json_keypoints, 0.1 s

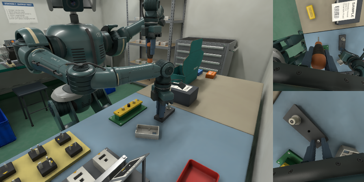R 488 83 33, -1 -1 -100, 87 -49 0, 17. L 326 219 265, 0 -1 -100, 94 -34 0, 29. Base. Camera 775 -405 413, -59 68 -43, 76 65 -1
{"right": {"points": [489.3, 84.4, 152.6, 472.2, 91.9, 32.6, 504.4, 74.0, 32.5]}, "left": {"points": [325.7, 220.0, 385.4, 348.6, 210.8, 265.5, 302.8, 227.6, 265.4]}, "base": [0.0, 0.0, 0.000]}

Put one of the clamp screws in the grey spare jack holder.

{"right": {"points": [487.9, 84.8, 173.6, 470.8, 92.3, 53.6, 503.1, 74.4, 53.5]}, "left": {"points": [325.6, 220.0, 385.7, 335.0, 215.7, 265.8, 316.2, 222.6, 265.7]}, "base": [-0.2, -0.1, 0.000]}
